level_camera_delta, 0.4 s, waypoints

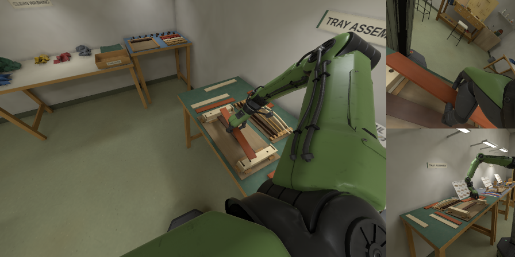R 235 570 437, 14 99 8, -94 16 -30, 21, tips 17 21 107, 17 71 107, 6 44 66, -10 38 58. Base. Head -23 52. Camera 682, 0 78 62, 100 0 0

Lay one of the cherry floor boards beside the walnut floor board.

R489486531503481492485t501508498i501493498m500500500r500500501 B500500500
